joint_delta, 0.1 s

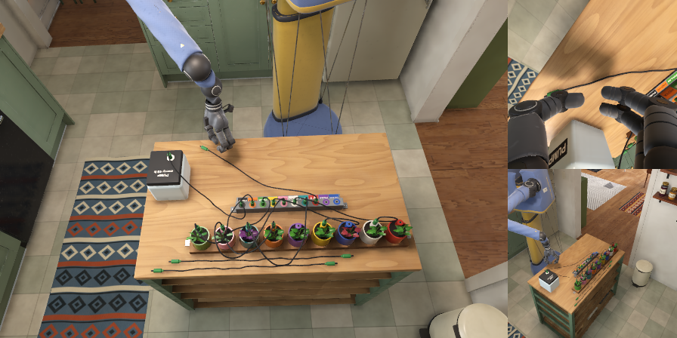R joints 78 97 -110 121 -47 -26 87, 463 -665 957, 27 -11 -96, 92 32 22, 24, tips 0 -24 159, 15 23 160, -15 23 161. Torso joints 911. Base. Camera 1235 -769 2071, -48 15 -87, 37 93 -4

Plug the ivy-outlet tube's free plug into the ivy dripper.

R526505484479460533674499t500500500i500500500m500501500 B500500500
